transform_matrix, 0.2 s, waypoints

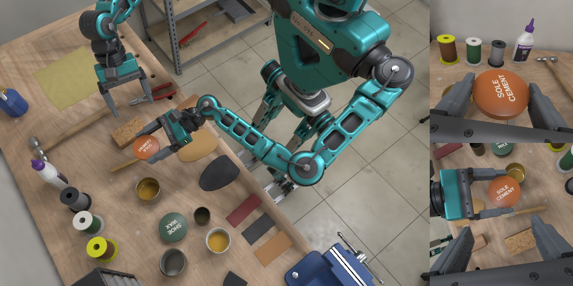R 591 -127 249, 7 42 -91, 99 -17 0, 85. L 614 -50 148, 92 -16 -34, -17 -98 0, 76. Camera 680 352 925, -26 -35 -90, -81 59 1
right matrix: 0.155 0.985 0.071 0.591 0.893 -0.170 0.416 -0.127 0.422 -0.002 -0.906 0.249; gripper: 0.085
left matrix: 0.339 -0.174 0.925 0.614 -0.063 -0.985 -0.162 -0.050 0.939 -0.004 -0.345 0.148; gripper: 0.076

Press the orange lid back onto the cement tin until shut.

right matrix: 0.145 0.987 0.065 0.585 0.897 -0.159 0.412 -0.158 0.417 -0.002 -0.909 0.269
left matrix: 0.336 -0.175 0.925 0.656 -0.062 -0.985 -0.164 0.007 0.940 -0.003 -0.342 0.108; gripper: 0.066
